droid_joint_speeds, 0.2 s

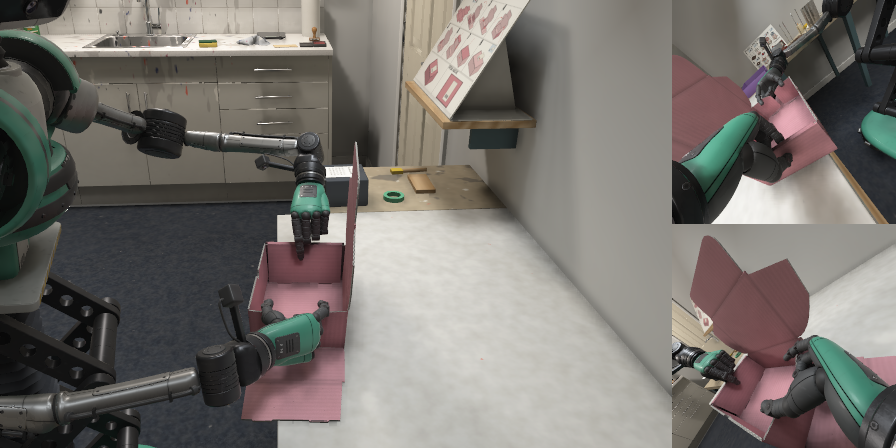R joints -12 13 9 112 86 -46 9, 448 -151 875, 20 95 -22, 98 -21 0, 48, tips 22 3 125, 16 90 125, 6 43 72, -10 41 64, -21 39 58. L joints 60 29 -57 67 107 -80 -82, 508 62 860, -7 -24 -97, 27 93 -25, 0, tips 16 -41 121, 15 -65 125, 7 -45 64, -10 -43 57, -22 -42 52. Torso joints 263. Base. Camera 279 -937 1415, 26 86 -43, 96 -28 1

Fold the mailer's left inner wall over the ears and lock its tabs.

[0.00, 0.00, 0.00, 0.00, 0.01, 0.00, 0.00, 0.49, 0.000, 0.000, 0.000, 0.000, 0.000, 0.000, 0.000, 0.000, 0.000, 0.000, 0.000, 0.000, 0.000, 0.000, 0.000, -0.15, -0.08, 0.24, -0.34, 0.36, -0.16, -0.36, 1.00, 0.000, 0.000, 0.000, 0.005, 0.002, -0.004, 0.000, 0.000, -0.006, 0.004, -0.001, -0.005, 0.000, 0.000, 0.000, 0.000, 0.000, 0.000, 0.00]
